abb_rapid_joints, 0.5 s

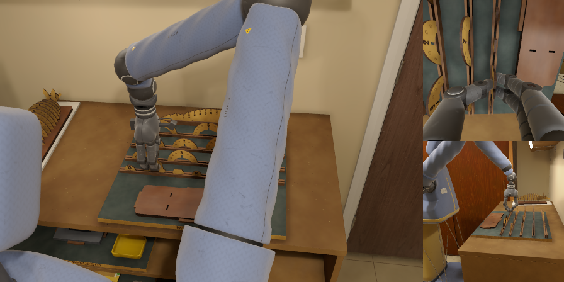R joints 126 11 -128 105 -52 30 2, 703 32 68, -7 0 -100, -100 0 7, 0, tips 0 -10 176, 15 10 178, -15 10 178. Torso joints 586. Base. Camera -147 -307 905, 75 14 -65, 14 -99 -4
MoveAbsJ [125.6,10.5,-127.9,105.4,-51.9,30.2,2.1], vmax, fine, tool0;
g_MoveTo 0.0;
Set_thumb [0.0,-10.2,175.7];
Set_index [15.2,9.7,177.6];
Set_middle [-15.2,9.8,177.6];
Set_torso [586.4];
Set_base [0.0,0.0,0.0];

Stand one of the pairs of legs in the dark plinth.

MoveAbsJ [127.8,10.9,-128.2,106.8,-51.6,31.5,-3.3], vmax, fine, tool0;
Set_thumb [0.0,17.4,159.4];
Set_index [15.2,-12.0,166.9];
Set_middle [-15.2,-12.0,166.9];
